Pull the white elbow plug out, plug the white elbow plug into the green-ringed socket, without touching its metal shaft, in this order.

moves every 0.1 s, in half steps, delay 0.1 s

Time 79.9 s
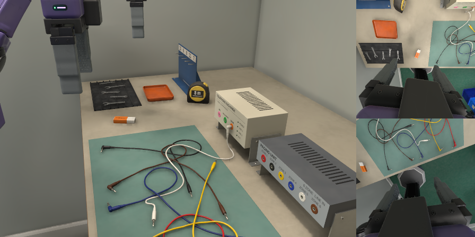C526 R459543370500600500511500401094e416502299 L473540457500600500511500401094e398499491

hold
R511506509500498496500
R532514521501498492500
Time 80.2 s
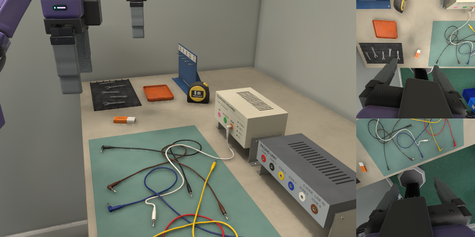C526 R459543370500600500511500401094e416502299 L473540457500600500511500401094e398499491

R559526538503494486500
R581534552504492480500
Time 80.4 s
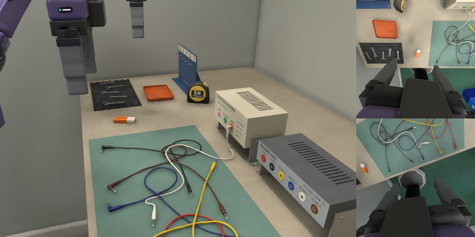C526 R462544371503600500512500401094e417502300 L473540457500600500511500401094e398499491

R594542563506490476500
R600544568506490475500
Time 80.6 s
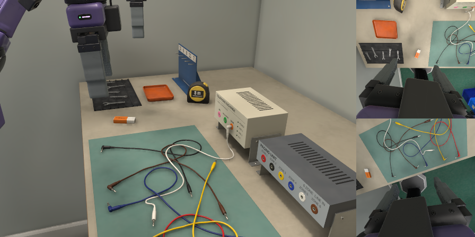C526 R469547376508600501515500401094e420503303 L473540457500600500511500401094e398499491

R602544568507490473500
R602542568507490473500
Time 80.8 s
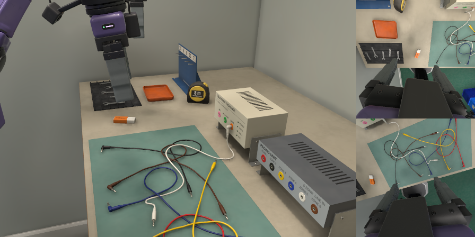C526 R478551382515599504517501402094e424504308 L474540457500600500511500401094e398499491

R602542568507490473500
R602542568507490473500
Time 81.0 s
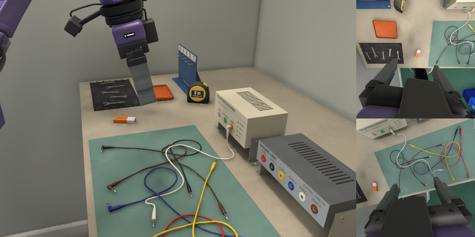C526 R487554388522597506520501402094e429505312 L473540457500600500511500401094e398499491

R602542568507490473500
R600542570507490473500
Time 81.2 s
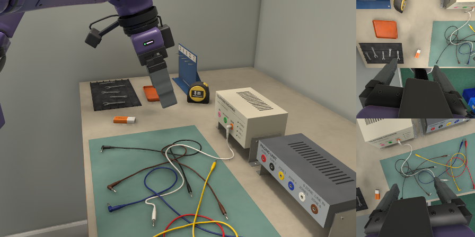C526 R495558393529595508523501403094e433508317 L473540457500600500511500401094e398499491

R596540566506492475500
R589536561506492475500
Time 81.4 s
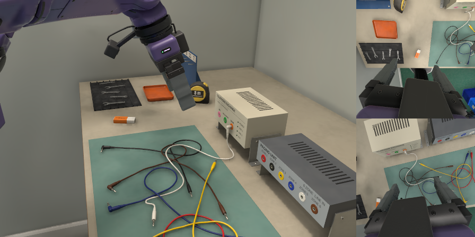C526 R504562399536593510526501403094e436511322 L474540457500600500511500401094e398499491

R575530552506492478500
R562524542504494482500
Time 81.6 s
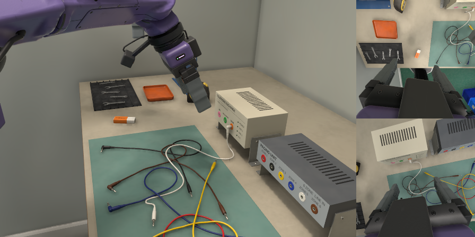C526 R511565404542590512528500404094e440514327 L474540457500600500511500401094e398499491

R543516528503496486500
R523508516
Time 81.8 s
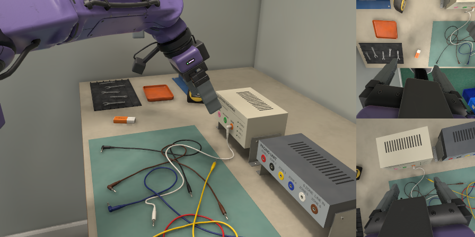C526 R516567408545588514530500405094e442517331 L474540457500600500511500401094e398499491

R507502507
hold
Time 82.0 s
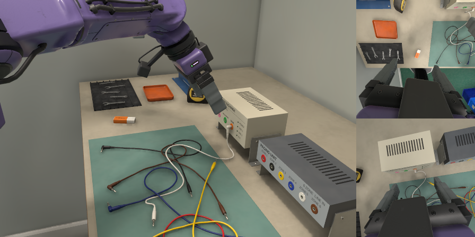C526 R518568409547587515530500405094e443518333 L474540457500600500511500401094e398499491

hold
R504504500500500500460
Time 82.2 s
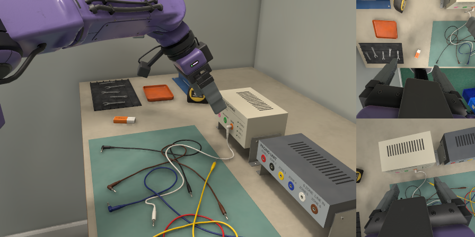C526 R518568409548587515530500405094e443518333 L473540457500600500511500401094e398499491

R516534504500500500460
R529568507500500500460
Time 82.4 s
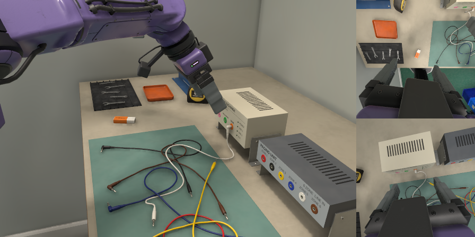C526 R518568409548587515530500405076e443518333 L473540457500600500511500401094e398499491

R537590510500500500469
R537592510
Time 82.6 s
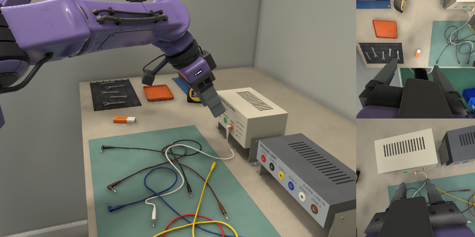C526 R521574410548587515530500405037e444521334 L473540457500600500511500401094e398499491

R531576509
R523556508
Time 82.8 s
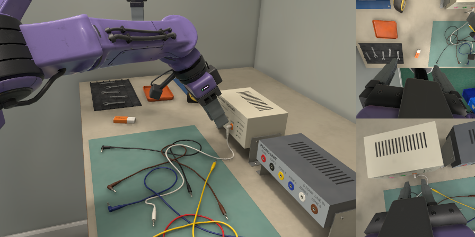C526 R524582411547587515530500405030e446525336 L474540457500600500511500401094e398499491

R518536506
R514522503
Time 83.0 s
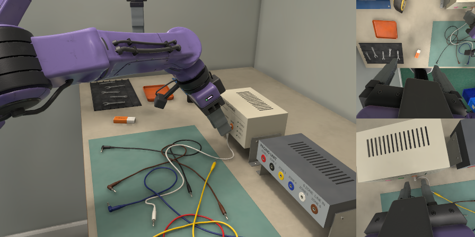C526 R526587412547587515530500405030e448528338 L474540457500600500511500401094e398499491

hold
hold
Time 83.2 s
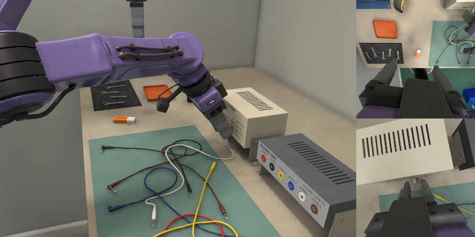C526 R527589412547587515530500405030e448530339 L474540457500600500511500401094e398499491

hold
hold
R500500500500500500470
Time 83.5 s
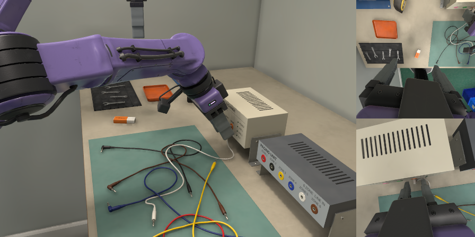C526 R528589412548587515530500405030e448531339 L474540457500600500511500401094e398499491

hold
hold
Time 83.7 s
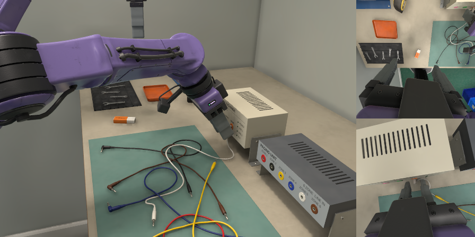C526 R528589412548587515530500405012e448531339 L473540457500600500511500401094e398499491

hold
R498500500
R492500497
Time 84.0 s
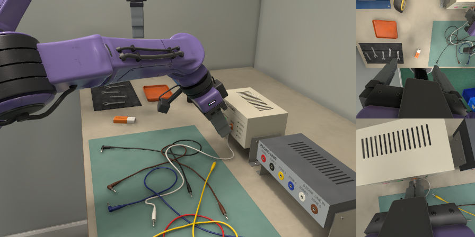C526 R528589412548587515530500405006e448531339 L473540457500600500511500401094e398499491

R486500497
R478500494
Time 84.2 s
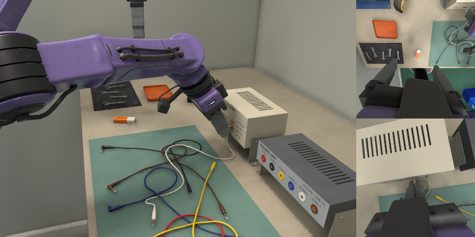C526 R528589412548586515530500405006e448530339 L474540457500600500511500401094e398499491

R473500493
R471500491
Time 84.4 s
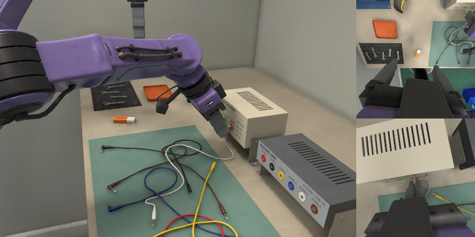C526 R526589411548586515530500405006e448530338 L474540457500600500511500401094e398499491

R474500499
R481500512
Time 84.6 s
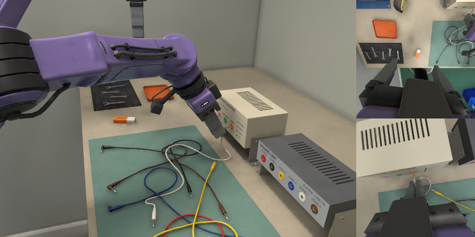C526 R523589411548586515530500405006e448529336 L473540457500600500511500401094e398499491

R483500527
R486498537
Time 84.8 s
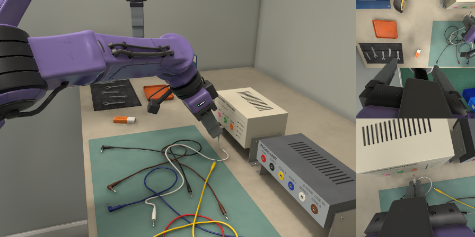C526 R522589412548587515530500405006e447528336 L474540457500600500511500401094e398499491

R490498539
R497500536
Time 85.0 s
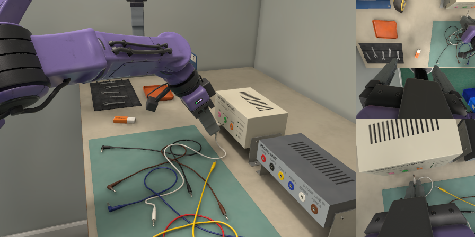C526 R521589415548587515530500405006e447528338 L473540457500600500511500401094e398499491

R502500524
R503500512
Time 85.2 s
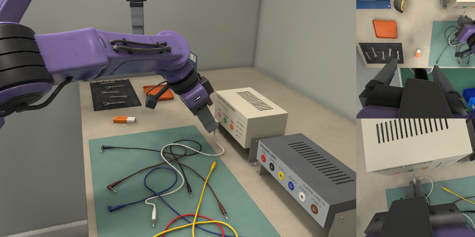C526 R520589418547587515530500405006e447528341 L473540457500600500511500401094e398499491

hold
hold
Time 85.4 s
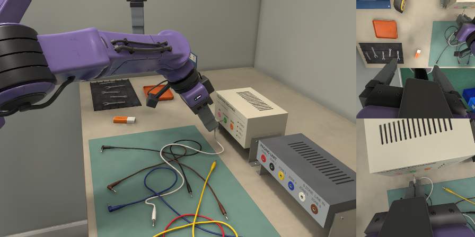C526 R521589419548587515530500405006e447529342 L474540457500600500511500401094e398499491

R498500500
hold
R500500500
R504500500
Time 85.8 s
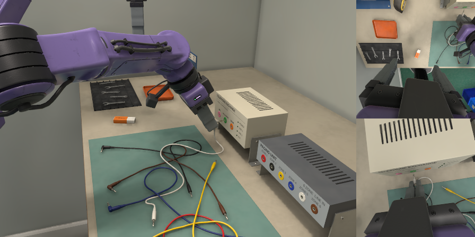C526 R521589419548587515530500405006e447529342 L474540457500600500511500401094e398499491

R508500503
R512500505
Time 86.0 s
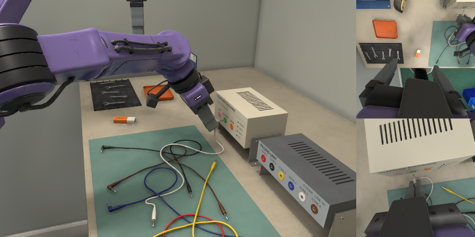C526 R521589419548587515530500405006e447529343 L473540457500600500511500401094e398499491

R514500505
R514500505
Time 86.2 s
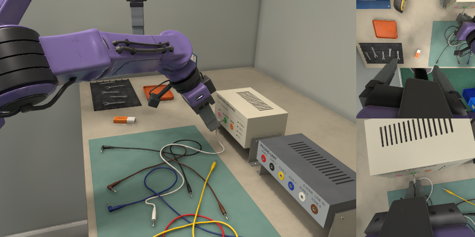C526 R522589420547587515530500405006e447529343 L474540457500600500511500401094e398499491

R514500503
R516500506
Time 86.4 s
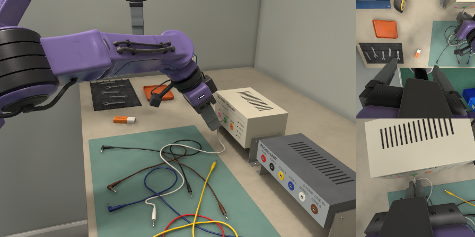C526 R523589420547587515530500405006e448530344 L473540457500600500511500401094e398499491

R518500506
R518500506
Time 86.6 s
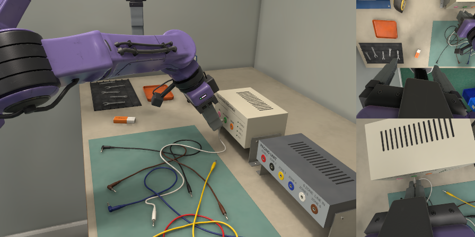C526 R524589420547587515530500405006e448531345 L473540457500600500511500401094e398499491

R520500506
hold
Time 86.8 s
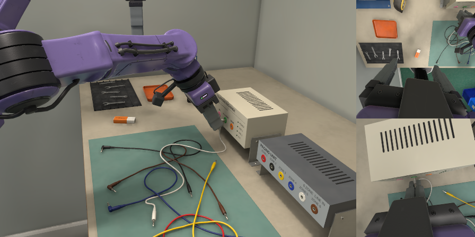C526 R524589420547587515530500405006e448531346 L473540457500600500511500401094e398499491

hold
R506500501
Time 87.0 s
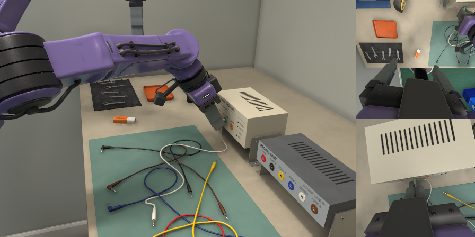C526 R525589420547587515530500405006e448532347 L473540457500600500511500401094e398499491

R502500500
R498500500
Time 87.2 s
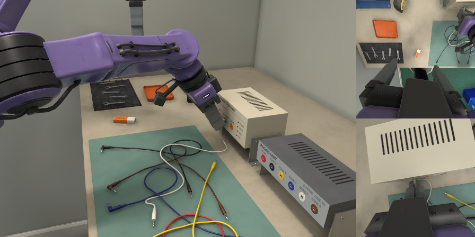C526 R525589420547587515530500405006e448532347 L473540457500600500511500401094e398499491

R496500500
hold
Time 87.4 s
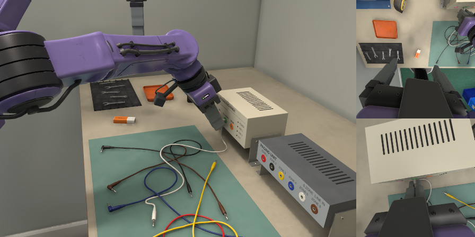C526 R525589420547587515530500405006e448532346 L474540457500600500511500401094e398499491

hold
hold
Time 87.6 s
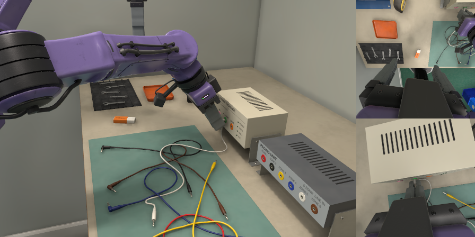C526 R525589420548587515530500405006e448531346 L474540457500600500511500401094e398499491

R496500500500500500526
hold
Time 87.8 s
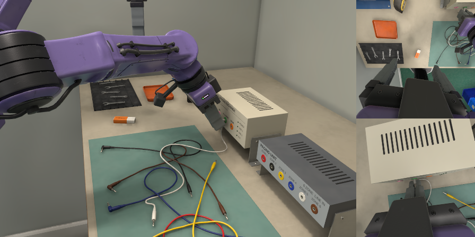C526 R525589420548587515530500405007e448531346 L474540457500600500511500401094e398499491

hold
hold
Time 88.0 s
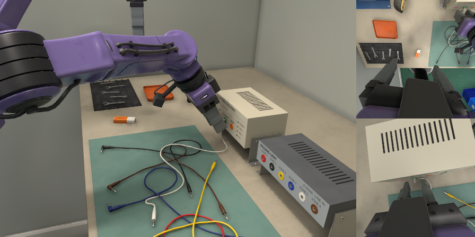C526 R524589420548587515530500405032e448531346 L473540457500600500511500401094e398499491

R492496497
R478488494
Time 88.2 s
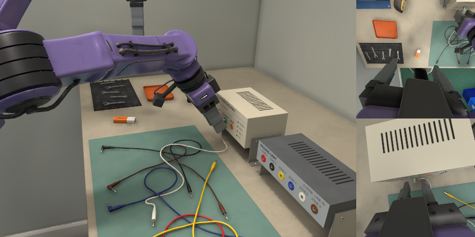C526 R524589420548587515530500405032e448531346 L473540457500600500511500401094e398499491

R459466488
R442438480
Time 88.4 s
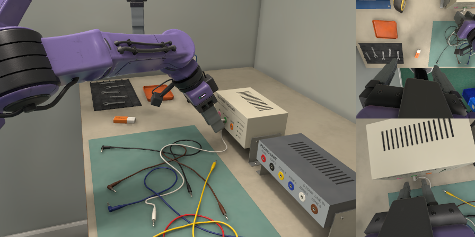C526 R522588420548587515530500405032e447530345 L474540457500600500511500401094e398499491

R434420479
R438418480
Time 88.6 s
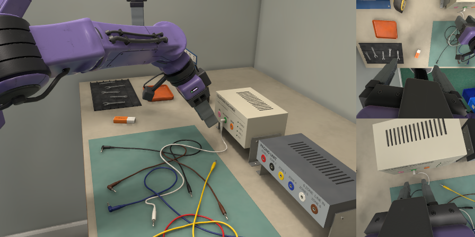C526 R517583418548586515530500405032e446526341 L474540457500600500511500401094e398499491

R449432485
R463450488
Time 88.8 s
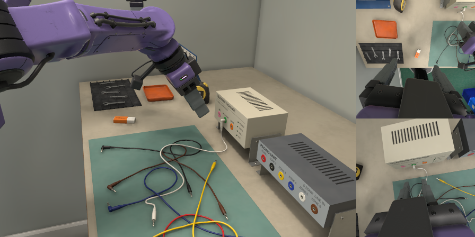C526 R512575417548586515530500405032e444521337 L473540457500600500511500401094e398499491

R476470494
R488484495
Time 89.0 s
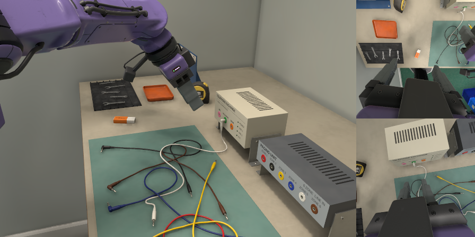C526 R509571416548586515530500405032e442517335 L473540457500600500511500401094e398499491

hold
hold
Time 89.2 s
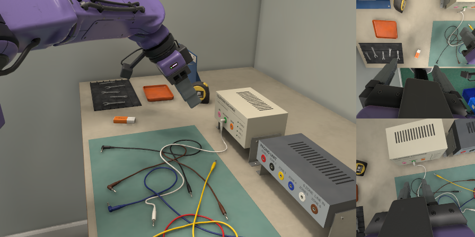C526 R508570415548586515530500405032e441516334 L473540457500600500511500401094e398499491

hold
hold
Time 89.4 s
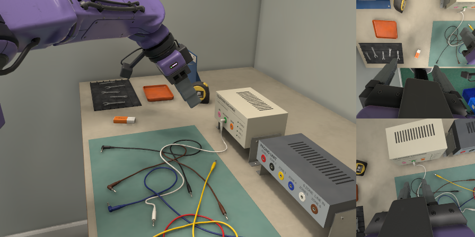C526 R508570415548587515530500405032e441516334 L474540457500600500511500401094e398499491

hold
hold
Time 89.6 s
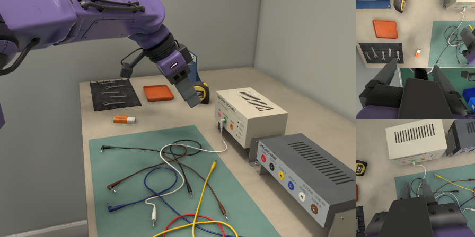C526 R508570415548587515530500405032e441516334 L473540457500600500511500401094e398499491

hold
hold
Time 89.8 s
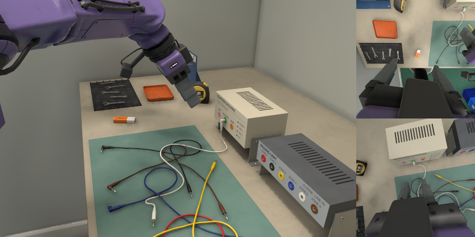C526 R508570415548587515530500405032e441516334 L473540457500600500511500401094e398499491

hold
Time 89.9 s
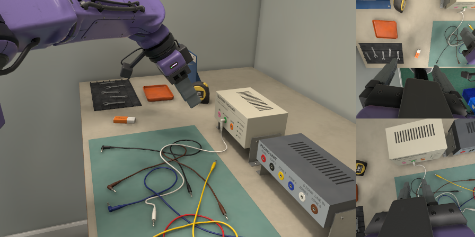C526 R508570415548587515530500405032e441516334 L474540457500600500511500401094e398499491

hold
hold
hold
hold
R500500500
done
